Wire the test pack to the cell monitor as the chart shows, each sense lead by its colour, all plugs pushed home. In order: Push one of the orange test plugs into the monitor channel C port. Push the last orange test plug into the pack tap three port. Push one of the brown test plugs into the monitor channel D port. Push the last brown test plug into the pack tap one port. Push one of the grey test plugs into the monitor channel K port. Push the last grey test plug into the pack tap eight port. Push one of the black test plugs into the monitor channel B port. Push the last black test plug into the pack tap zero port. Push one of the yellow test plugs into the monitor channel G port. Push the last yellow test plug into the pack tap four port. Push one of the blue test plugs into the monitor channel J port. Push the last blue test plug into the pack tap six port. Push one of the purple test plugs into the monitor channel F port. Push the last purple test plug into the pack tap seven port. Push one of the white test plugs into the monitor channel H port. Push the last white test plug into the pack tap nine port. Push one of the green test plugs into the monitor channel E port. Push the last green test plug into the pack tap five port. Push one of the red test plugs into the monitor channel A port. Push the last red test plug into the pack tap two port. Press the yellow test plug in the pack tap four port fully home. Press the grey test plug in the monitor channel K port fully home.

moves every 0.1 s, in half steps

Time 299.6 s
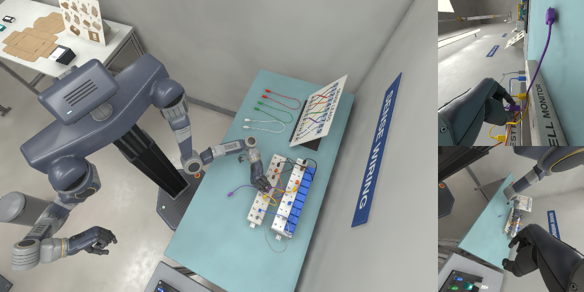C564 R378716258547582467558500581014t515526624i515568625m506543574r490540566l478539559e304728286 L527783324565547441546538581000t505463624i517444625m506455563r490457555l478458551e440751351

L500506506496500498500
L500508506496500498500
L498508504496500498500
L498506504497500497500
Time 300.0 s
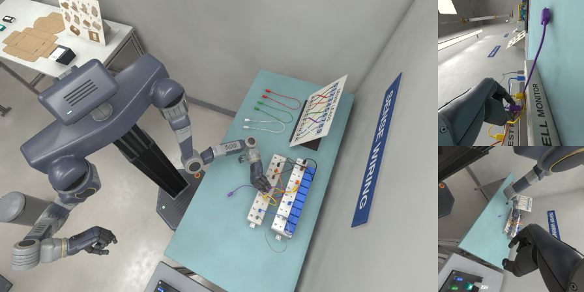C564 R378716258547582467558500581014t515526624i515568625m506543574r490540566l478539559e304728286 L527784325566545439546539579000t505463624i517444625m506455563r490457555l478458551e441752352

L498506504497500497500
L498508504496500498500
L499508502t506488497i501512496
L499506502
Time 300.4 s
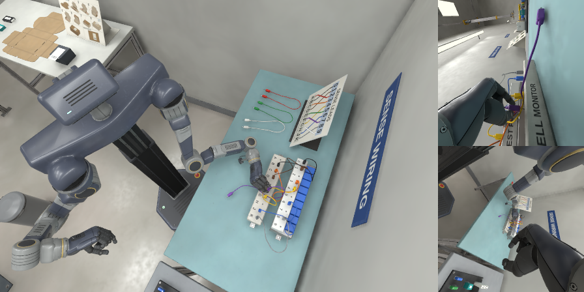C564 R378716258547582467558500581014t515526624i515568625m506543574r490540566l478539559e304728286 L527786325566543439547540579000t503462623i516444626m506455563r490457555l478458551e441752352

L501504503500500500500t506486497i502515495
Lt506484495i503517493
Lt506482495i504520492
Lt506480493i504522490
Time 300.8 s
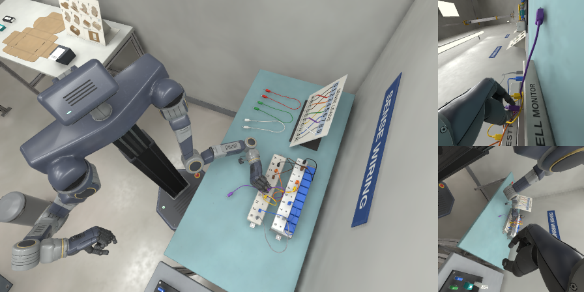C564 R378716258547582467558500581014t515526624i515568625m506543574r490540566l478539559e304728286 L527786325566543438547540578000t502462623i516444626m506455563r490457555l478458551e441752352

Lt507477492i504525488
L501502507501500503500t507478492
L503504510505498504500i503524488
L502506512507498505500i502523489
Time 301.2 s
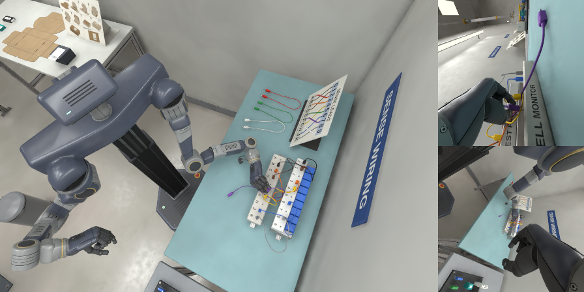C564 R378716258547582467558500581014t515526624i515568625m506543574r490540566l478539559e304728286 L527786325565545439546540579000t502459622i517444626m506455563r490457555l478458551e441752353

L502506512507500505500
L503508510505500504500
L505508509505498504500t508481493i504525488
L505508509
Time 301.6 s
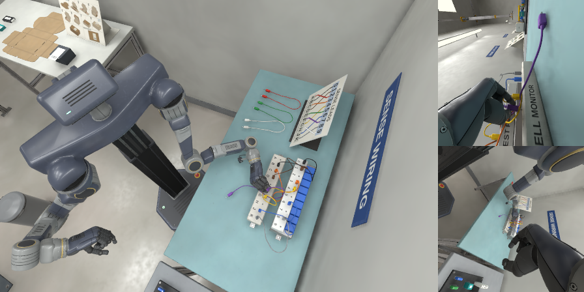C564 R378716258547582467558500581014t515526624i515568625m506543574r490540566l478539559e304728286 L527787325564549440546539580000t499458621i518444626m506455563r490457555l478458551e441752353

Lt510483495
Li502523489
hold
hold
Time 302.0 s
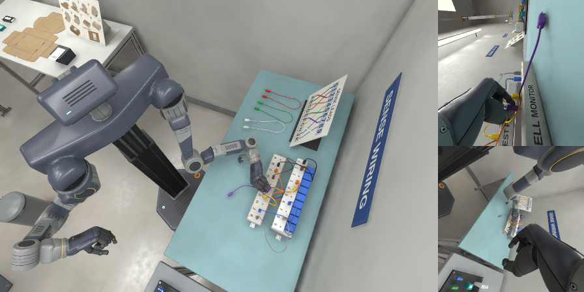C564 R378716258547582467558500581014t515526624i515568625m506543574r490540566l478539559e304728286 L527787325564549440545539580000t499458621i516445625m506455563r490457555l478458551e441752353

hold
hold
hold
L501500503513500495500t506491498i502512496
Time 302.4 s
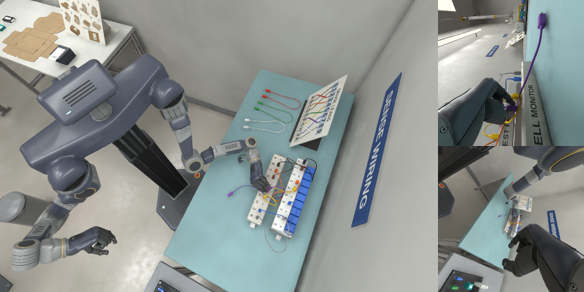C564 R378716258547582467558500581014t515526624i515568625m506543574r490540566l478539559e304728286 L527787325564549440545539580000t498459622i516445625m506455563r490457555l478458551e441752353

L500496500527500487500t500499500i500501500
L502496501534500486500t500501500i500499500
L502496501534500486500t501502500i500498499
L500496500532502485500t501502500i500498499e476500501
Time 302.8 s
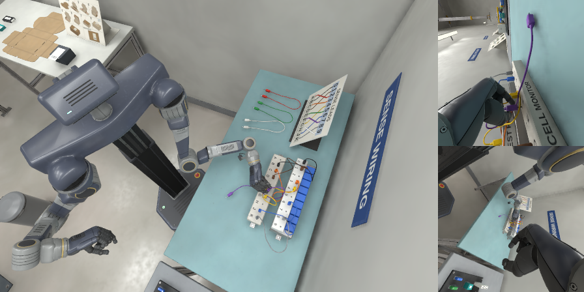C564 R378716258547582467558500581014t515526624i515568625m506543574r490540566l478539559e304728286 L527787325569555453549513586000t498463622i516441625m506455563r490457555l478458551e435753354

L500496500529502486500t505506500i499497499m500500502r500501502l500501501
L502496501519500491500t512506502i499496500m500500504r501504504l501502505
Lt514505502i499496500m500501504r500501505l500501503
Lt510501501i500500501m500501507r500501503l501501505
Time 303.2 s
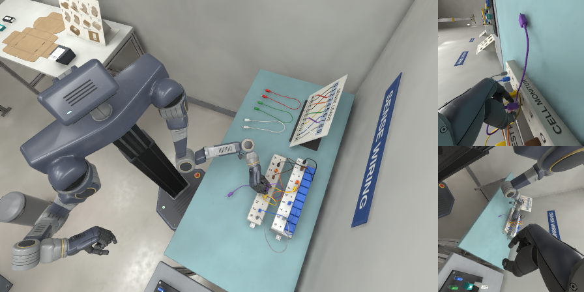C564 R378716258547582467558500581014t515526624i515568625m506543574r490540566l478539559e304728286 L527786325572556459550500587008t511469624i515436625m507456567r490459560l478459554e432753354

Lt505499500i500502500m500500504r500499505l500500503
Lt502499500m500499504l500500502
Lt502500501i500501500m500500502l500500502
Lm500500502r500500502
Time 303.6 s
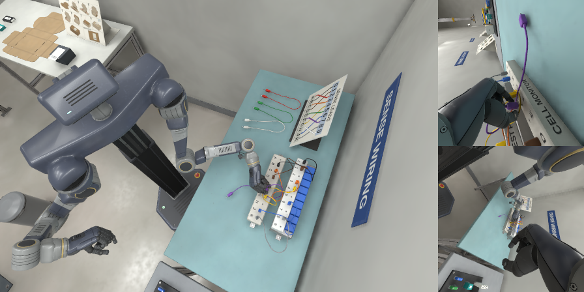C564 R378716258547582467558500581014t515526624i515568625m506543574r490540566l478539559e304728286 L527786325572556459550500587006t514468624i515438625m507456572r490459564l478460558e432753354

Lt501500500m500500502r500501502
Lr499501502l501501501
Lm500501501r499501502
Lr500501502
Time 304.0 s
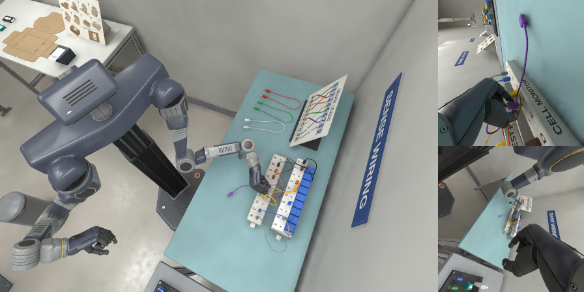C564 R378716258547582467558500581014t515526624i515568625m506543574r490540566l478539559e304728286 L527786325572556459550500587006t515468624i515438626m507456574r490460567l479461559e432753354

hold
hold
hold
hold
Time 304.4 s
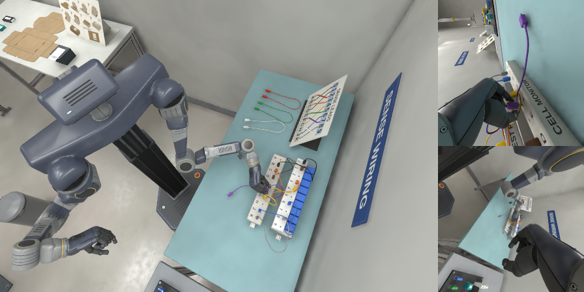C564 R378716258547582467558500581014t515526624i515568625m506543574r490540566l478539559e304728286 L527786325572556459550500587006t515468624i515438626m507457574r490461567l479461559e432753354

L497496503504500510500r500499500
L497494503509500519500
L497492503512500522500r500499499
L497492503511500520500r500500499
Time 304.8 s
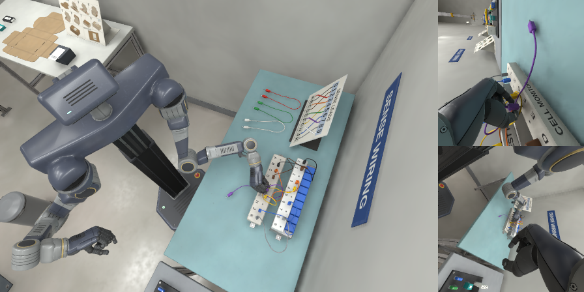C564 R378716258547582467558500581014t515526624i515568625m506543574r490540566l478539559e304728286 L526785325565566463550500587006t515468624i515438626m507457574r490460567l479461559e435752353

L497496503508500512500
hold
hold
Lt500496500i500505500
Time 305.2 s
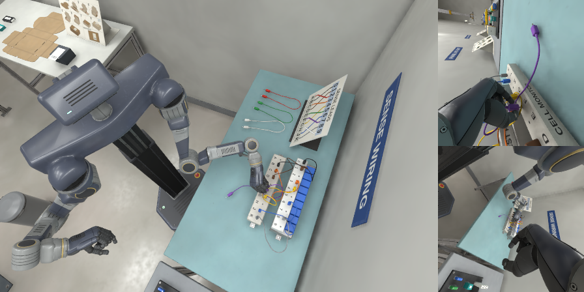C564 R378716258547582467558500581014t515526624i515568625m506543574r490540566l478539559e304728286 L526785326561571465550500587005t515468624i515438626m507457574r490460566l479461559e437752352

Li501506500
Lt500496500i501506500
Lt500495499i501507498
Lt501486495i502515494m500500498r500500497l500500498
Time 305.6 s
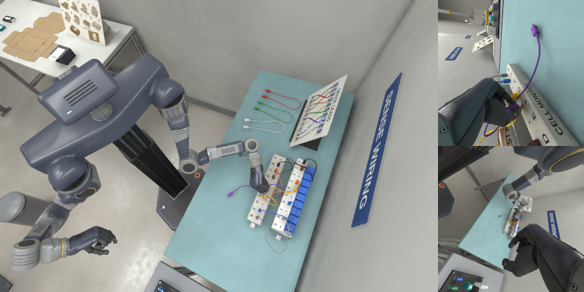C564 R378716258547582467558500581014t515526624i515568625m506543574r490540566l478539559e304728286 L526785325561571465550500587002t515466625i516442626m507457574r490460566l479461559e437752352

Lt502478492i504523490m500500497
Lt503476491i505523490m500500497r500500497l501500497
Lm500500497r500500497
Lm500500497r500500497l501499498
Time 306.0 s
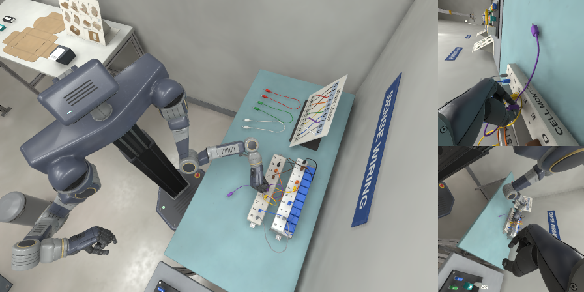C564 R378716258547582467558500581014t515526624i515568625m506543574r490540566l478539559e304728286 L526785325561571465550500587000t515465624i516443626m507457570r490460563l479461556e437752352

Lm500500497r500500497l500500498
hold
Lm500500497r500500497l500500498
L502498501499500502500
L504498500502500505500m500500497r500499498l500499498
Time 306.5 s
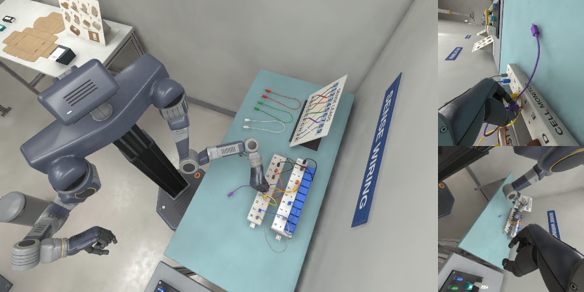C564 R378716258547582467558500581014t515526624i515568625m506543574r490540566l478539559e304728286 L526785325561571465550500587000t515465624i516443626m507456566r490460559l479460553e437752352

L506500500504500510500
L506502500506500511500
L508502501505500509500m500499498r499499499l500499499
L506504502
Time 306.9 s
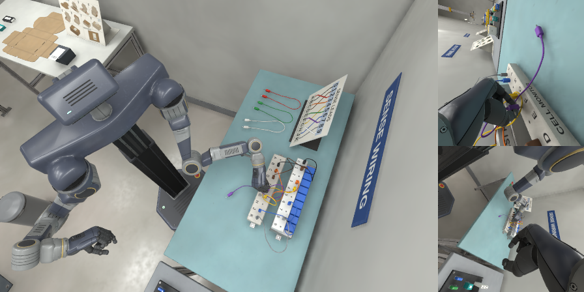C564 R378716258547582467558500581014t515526624i515568625m506543574r490540566l478539559e304728286 L527785325556576468550500587000t515465624i516443626m507456564r490459557l478459552e442750350

L503506503
L500508504r500499499
L500508504
L501508503
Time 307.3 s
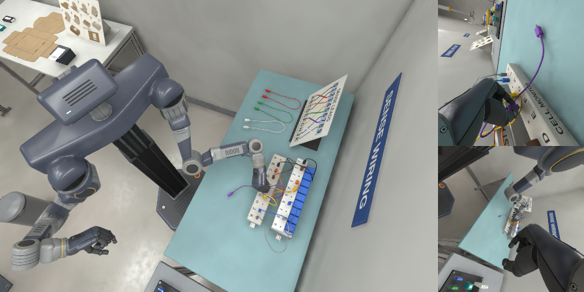C564 R378716258547582467558500581014t515526624i515568625m506543574r490540566l478539559e304728286 L527786325556577468550500587001t515465624i516443626m507455563r490458556l478459551e442750350

hold
L503504503
hold
hold
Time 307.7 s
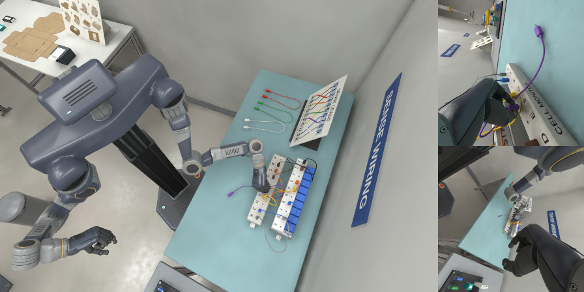C564 R378716258547582467558500581014t515526624i515568625m506543574r490540566l478539559e304728286 L527786325556577468550500587001t515465624i516443626m507455563r490458556l478459551e442750350

hold
L501502503
L499500502t502483494i503518493r500499500
Lt501494498i501506498
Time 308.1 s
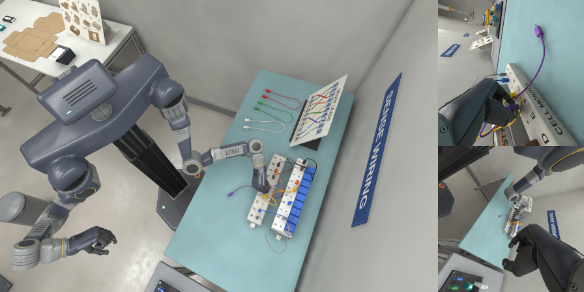C564 R378716258547582467558500581014t515526624i515568625m506543574r490540566l478539559e304728286 L527786325556577468550500587001t515465624i516443626m507455563r490458556l478459551e442750350

Lt500501500i500499500r500501500
Lt500502500i500498500r500501500
Lt500503500i499497500
Lt500504500i499496500
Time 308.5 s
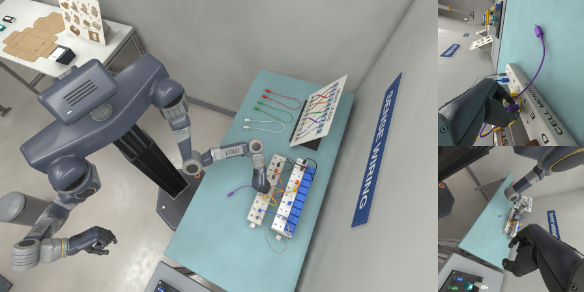C564 R378716258547582467558500581014t515526624i515568625m506543574r490540566l478539559e304728286 L527787325556577468550500587005t514468625i516441626m507455563r490458556l478459551e441750350

Lt500505500i499494500m500501505r500500503l500500503
Lt501503500m500501504r500501504l500501503
Lt501501500m499501508r500501507l501502506
hold
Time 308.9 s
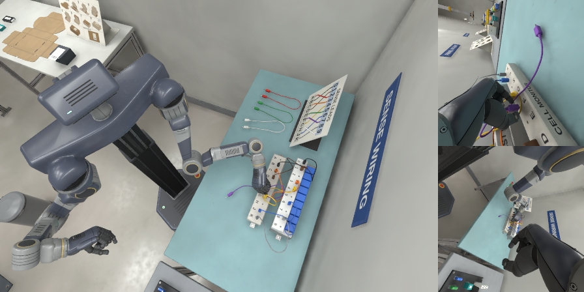C564 R378716258547582467558500581014t515526624i515568625m506543574r490540566l478539559e304728286 L527787325556577468550500587011t515472625i515436626m507457567r490459560l478459554e441751350

L499496502m500499504r500500504l500500503
L498490504497500497500m500500502l500500502e498498495
L500482504495500491500m500500502r500500502
L500478504496500490500m500500502
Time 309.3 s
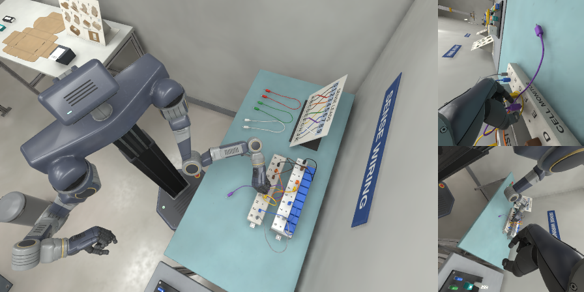C564 R378716258547582467558500581014t515526624i515568625m506543574r490540566l478539559e304728286 L527784325558574467550500587011t515472625i515435626m506457573r490459565l478461559e441750349

L500480506495500491500
L500488504496500494500
hold
hold
